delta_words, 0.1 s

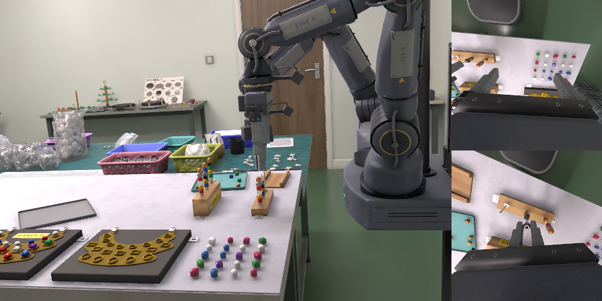R 71 325 1295, 1 100 0, 24 0 -97, 14. L 65 218 1069, 0 100 0, -20 0 -98, 110. Base. Camera 1297, -2 21 98, 100 8 0

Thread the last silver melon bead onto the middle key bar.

R down 8 close 14 L right 0 tipaway 0 B500500500
